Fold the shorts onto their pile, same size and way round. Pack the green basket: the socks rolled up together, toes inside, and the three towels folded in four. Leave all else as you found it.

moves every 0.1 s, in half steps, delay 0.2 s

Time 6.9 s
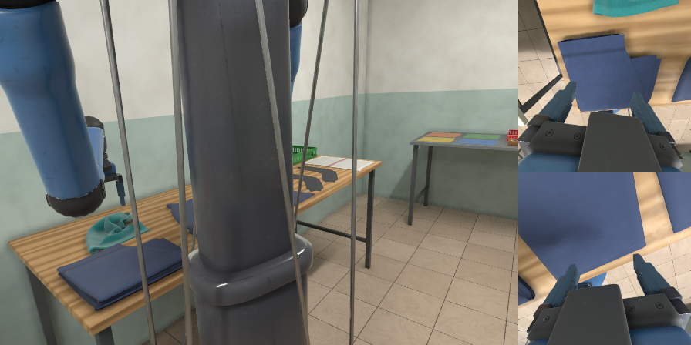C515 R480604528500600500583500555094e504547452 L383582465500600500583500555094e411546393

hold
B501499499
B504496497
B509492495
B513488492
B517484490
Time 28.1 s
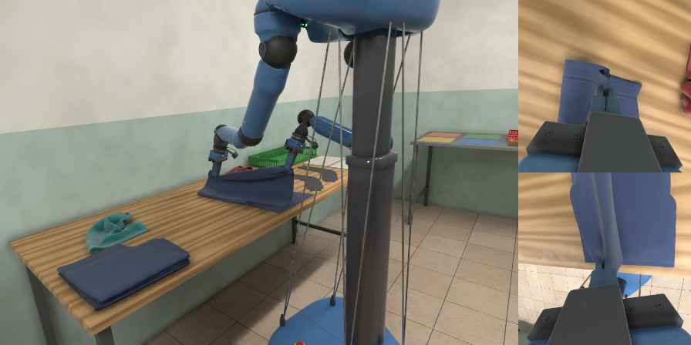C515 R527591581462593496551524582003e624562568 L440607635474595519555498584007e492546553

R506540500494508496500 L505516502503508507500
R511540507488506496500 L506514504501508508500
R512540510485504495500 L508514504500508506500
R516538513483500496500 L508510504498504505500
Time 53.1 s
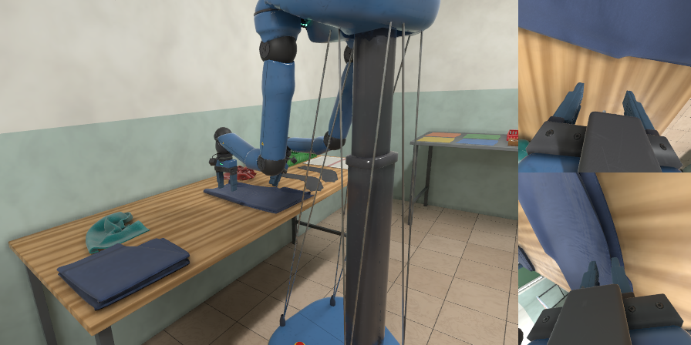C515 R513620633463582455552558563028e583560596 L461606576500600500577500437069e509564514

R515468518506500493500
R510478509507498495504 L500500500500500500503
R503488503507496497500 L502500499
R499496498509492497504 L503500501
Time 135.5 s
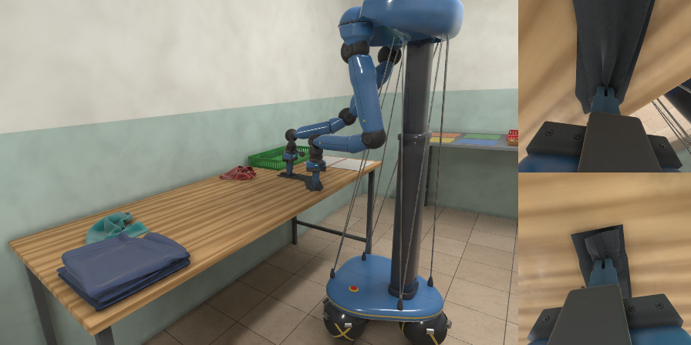C515 R539627696492599506559500581010e619544682 L567627634500600500600500493003e617556572

hold
hold
hold
hold
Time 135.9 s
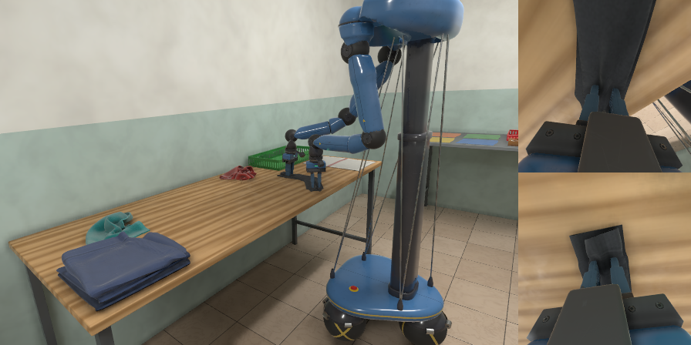C515 R539627696492599506559499581023e619544682 L567627634500600500600500493022e617556572

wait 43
R500500500500500500521 L500500500500500500521
hold
R500496500 L500496500500500500522
R502480499 L499480498
R503464501500500500511 L499462498500500500519
R503452503 L499450496
R508450504 L499448496
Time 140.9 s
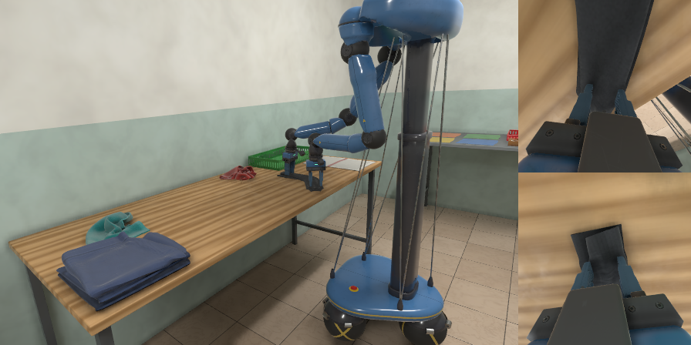C515 R539623696492599506559500581045e621546682 L567623633500600500600500493045e618556571

R510454505 L497456493
R515462507499500498500 L493466488502498499500
R525468510497502497500 L491470482506498498500
R532468512496502495500 L492474478506500500500
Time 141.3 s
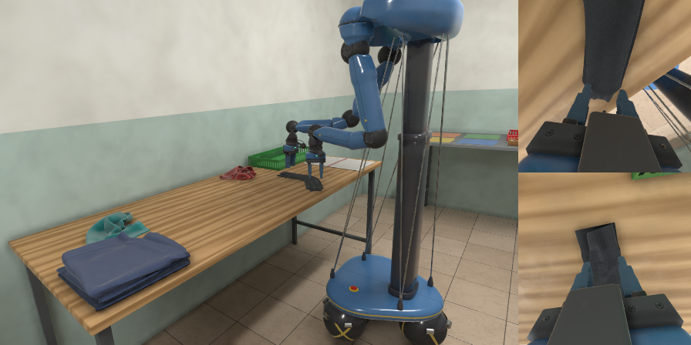C515 R541613697492600506559500581045e625548682 L566613632500600501600500494045e619556571

R541470513495502493500 L490476472508500499500
R545474513495504493500 L490478467510500498500
R545480513495504493500 L490484467508500499500
R538484511495504493500 L490492474506500500500
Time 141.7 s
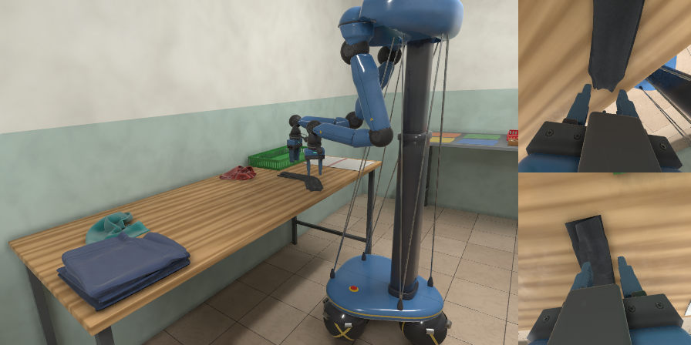C515 R549607700496600503560500580045e629550683 L564608626501600507600499494045e624555571

R529492509 L492496479506500500500
R518496504497502497500 L493498488
R510498503
L499500498
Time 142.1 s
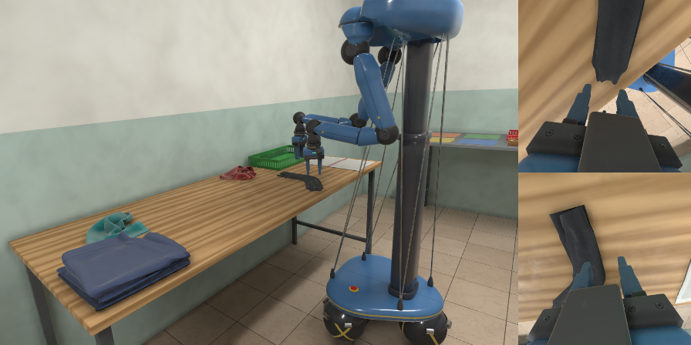C515 R556604702499600500562500578045e634552683 L563607621501599512600499494045e631553574

hold
hold
L500498500
R499490498e500490500 L500488500e502488499
R500474500e500472500 L500472500e503472501
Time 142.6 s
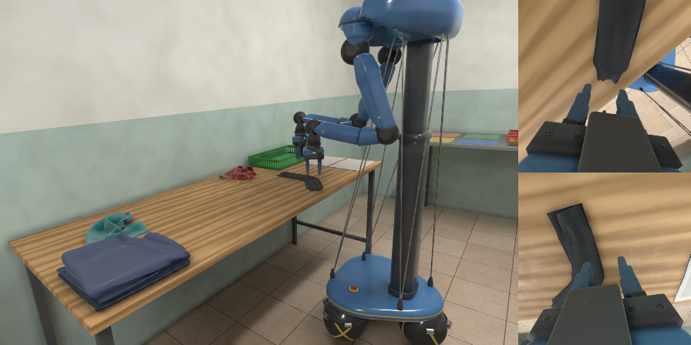C515 R557604702500600500562500578045e634552684 L562607621501599512600500494045e631553575

R500458500e500460500 L500460500e503460501
R500450500e500458500 L500452500e500458500
R500450500e500458500 L500450500e500458500
R500456500e500458500 L500456500e502458499
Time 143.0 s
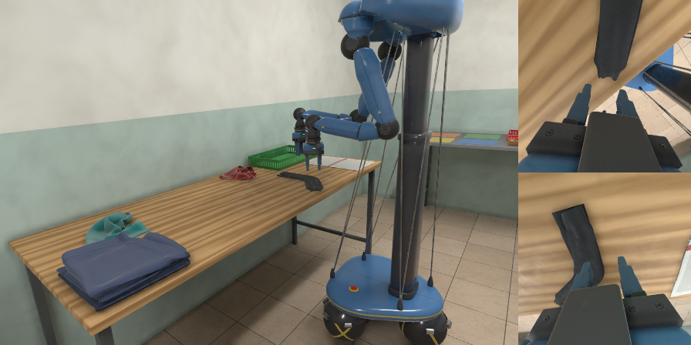C515 R557595702500600500562500578045e634545684 L562598621501599512600500494045e631546575

R500470500e502460499 L500470500e502458499
R500488500
hold
hold
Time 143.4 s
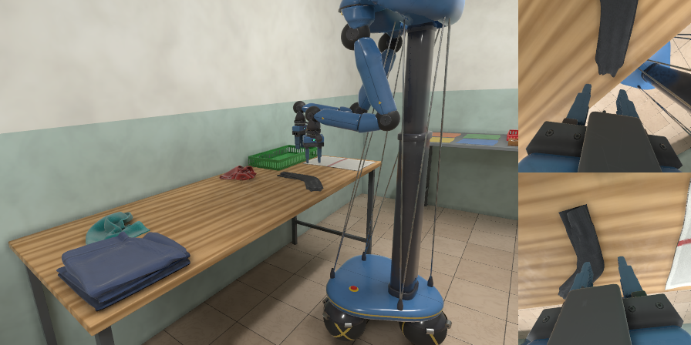C515 R557589702500600500562500578045e634537684 L562591621501599512600499494045e631538575

hold
hold
hold
B500501506
B501504517
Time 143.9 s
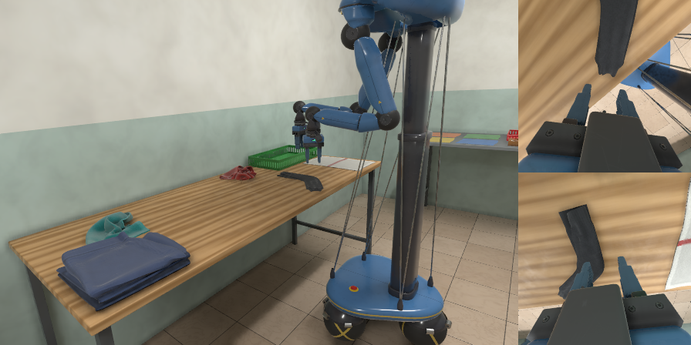C515 R557589702500600500562500578045e634537684 L562592621501599512600500494045e631538575

B501507530
B501510542
L497500497502500499500 B501512552
L499500496 B502514560
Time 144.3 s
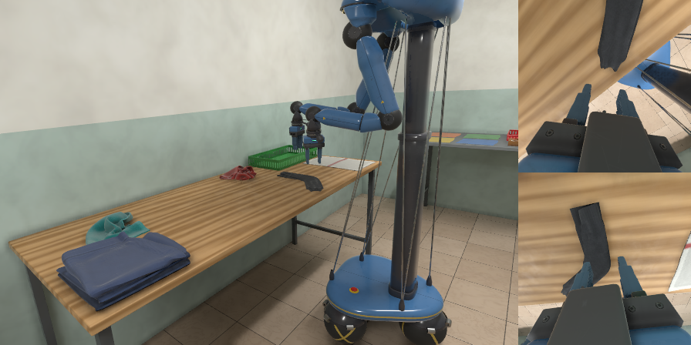C515 R548589692500600499556501583045e627537680 L561591612500599512600500502045e633538571

B502516566
B502517571
B501517574
B501517575
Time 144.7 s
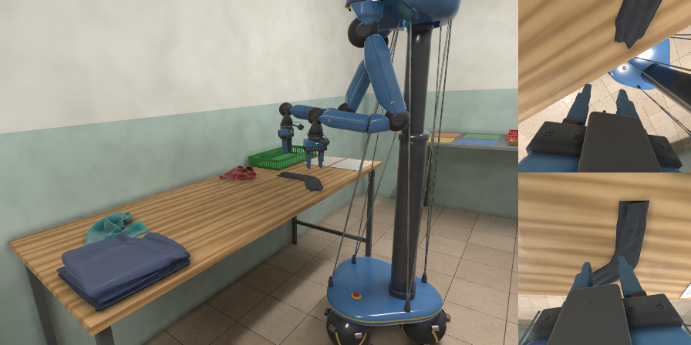C515 R533589669500600500541500591045e615537673 L559591592498599512598499519045e637538566

B501517574
B502517571
B502515565
B501513557
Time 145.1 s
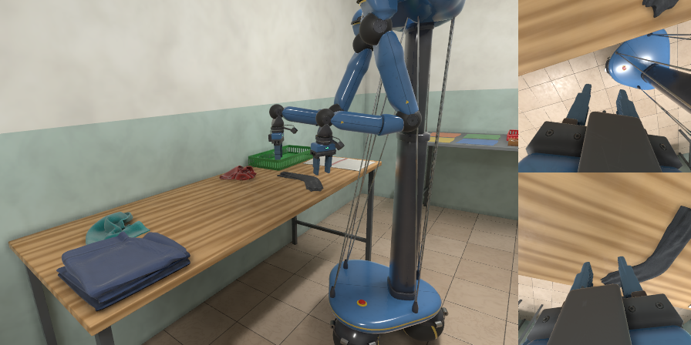C515 R519589631500600500516500599045e596537653 L564592563495599512590499544045e647538557

B501511549
B501509538
B501506527
B500503515
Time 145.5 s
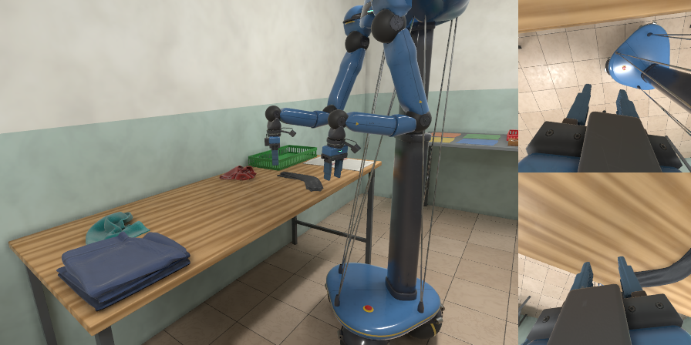C515 R516589607500600500501500600045e588537640 L571592546493599511582499557045e653538554

hold
hold
hold
hold
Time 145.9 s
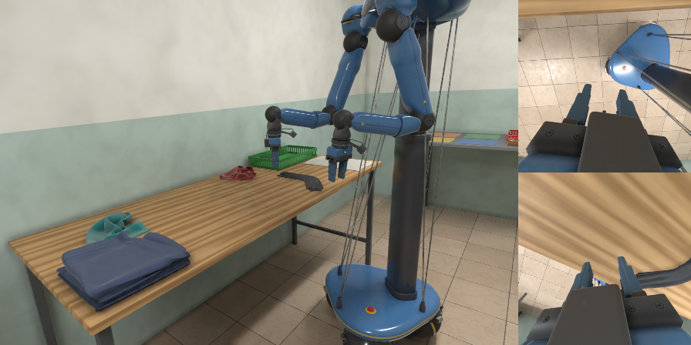C515 R516589603500600500498500600045e587537638 L572591544493599511581499559045e655538553

hold
hold
R508502505500498500500
R517504517
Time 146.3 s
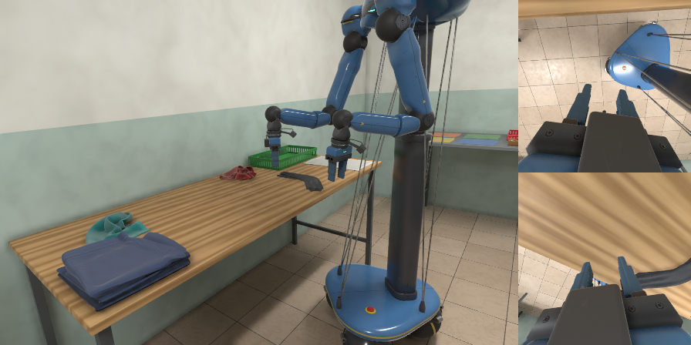C515 R516589603500600500498500600045e587537638 L572591544493599510581499559045e655538553

R527508526499496498500
R537512531501494497497
R545514535502494499500
R551518539502496499500
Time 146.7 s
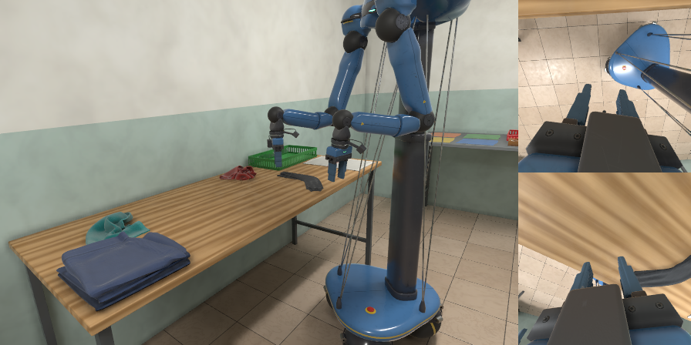C515 R521591608501600500495500600045e593540642 L572591544493599510581499559045e655538553

R553522538503498497500
R551524534503498497500
R550524531504498499500
R549526529
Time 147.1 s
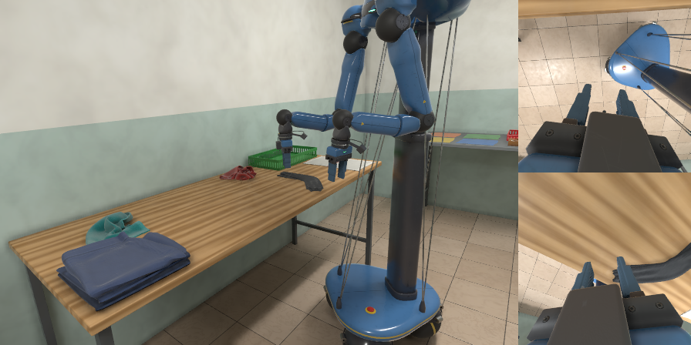C515 R533595616503600502492499600042e604543647 L572591544493599510581499559045e655538553

R550528526504498499500
R550528524504500499497
R548528520504502499500
R549532518504504500500
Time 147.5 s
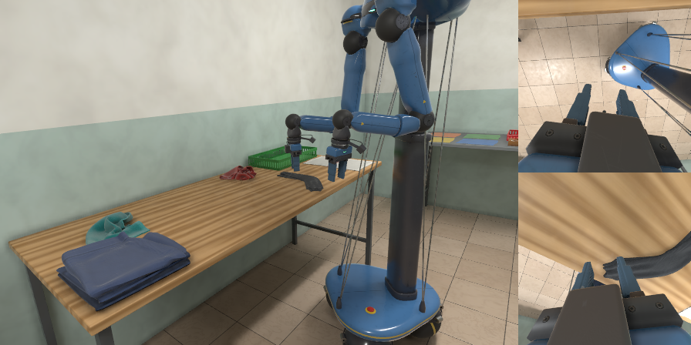C515 R544601622503600504492496600042e615545652 L572591544493599510581499559045e655538553

R551534515504506500500
R552536513505510502500
R552540508505512502500
R551542506505514502500
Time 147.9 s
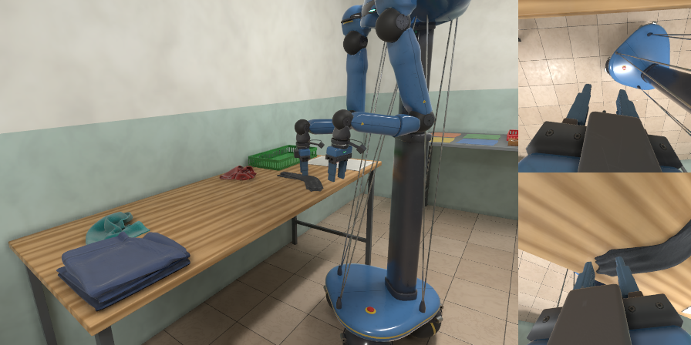C515 R555609626503600508497493600039e624545657 L572591544493599510581499559045e655538553

R544536503505512502497
R534528500505510502500
R523522500503508503500
R515514501501506502500
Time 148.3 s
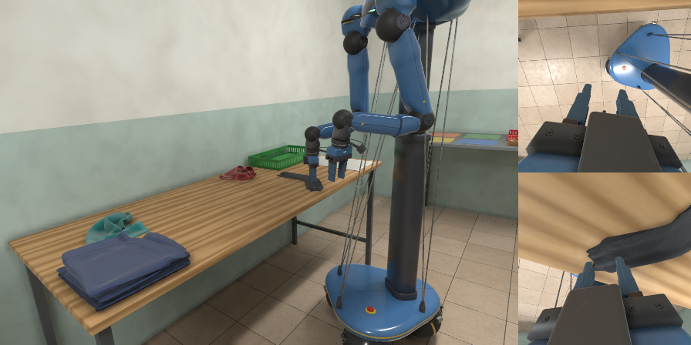C515 R564617626502599512506488599039e630544661 L572591544493599510581499559045e655538553

hold
R502500499
hold
hold
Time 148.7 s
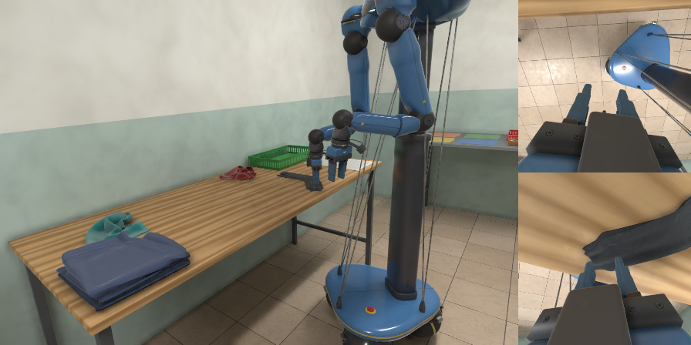C515 R566619626501599512509488599036e631544662 L572591544493599510581499559045e655538553

R500500500
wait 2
R500504500
R500510500498500501500
R500514500
R501520502496500500500
R501524502494500500500
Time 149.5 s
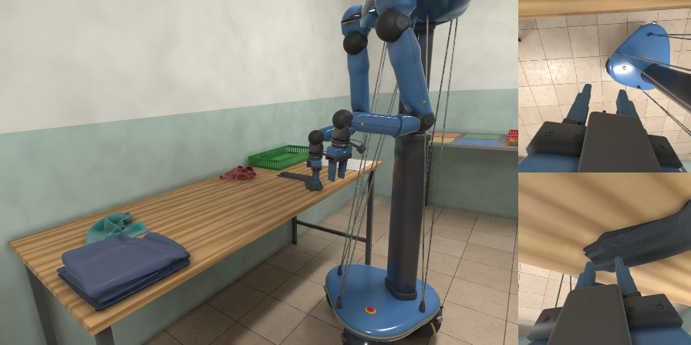C515 R566621626501599511509489599036e631544662 L572591544493599510581499559045e655538553

R501526502494500500500
R501524502
R500518500496500501500
R500512500496500501500
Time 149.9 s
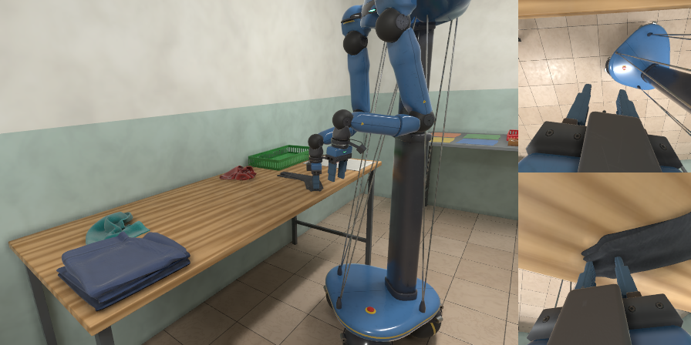C515 R566626627501600507509493599036e632544662 L572591544493599510581499559045e655538553

R500508500
hold
hold
hold
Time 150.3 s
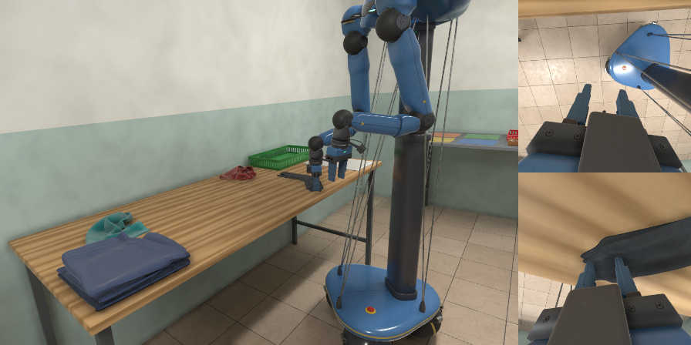C515 R566628627500600505509495599036e632544662 L572591544493599510581500559045e655538553

R501504502500500500494
R501504504500500500490
R500504504
R500504506500500500490
R500504506500500500495
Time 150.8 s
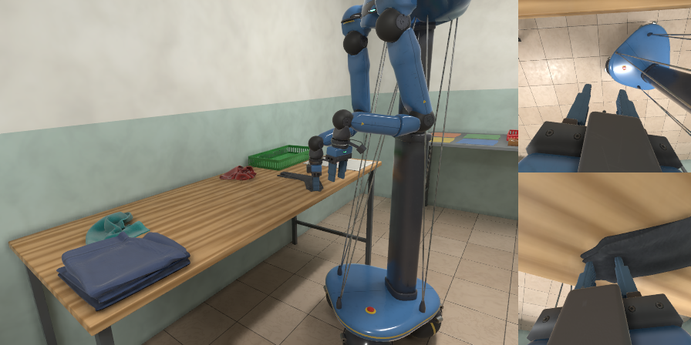C515 R566628627500600505509495599026e632544662 L572591544493599510581499559045e655538553

R502504506502500499490
R502504506502500499490
R502504506500500500490
R501504504500500500496
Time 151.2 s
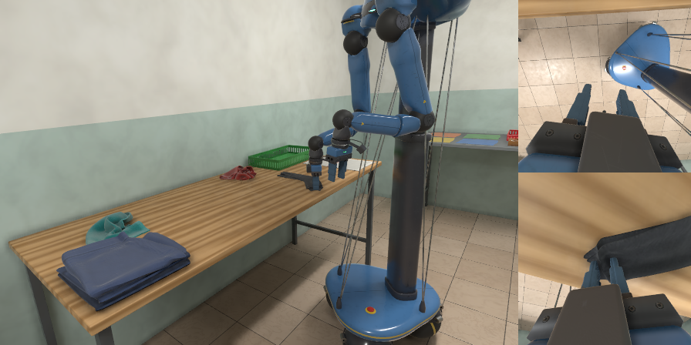C515 R567628628500600505509495599016e633544662 L572591544493599510581499559045e655538553

R501504504502500499497
R500504506
hold
R502504506500500500497
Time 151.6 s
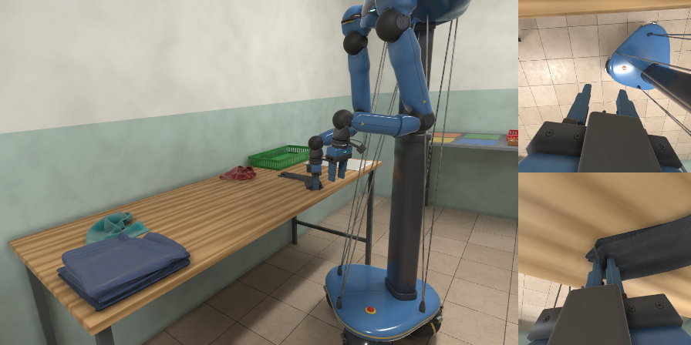C515 R566628629500600505509495599009e633544662 L572591544493599510581499559045e655538553

R502504506
R502504506
R502504506
R502506506
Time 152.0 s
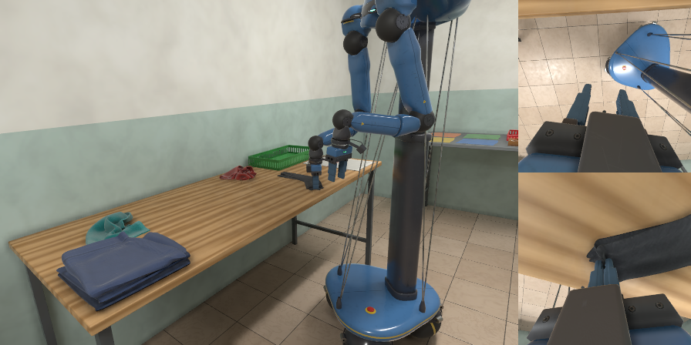C515 R567628629500600505509495599005e633544662 L572591544493599510581499559045e655538553

R501506504500500500490
R501504504
hold
hold
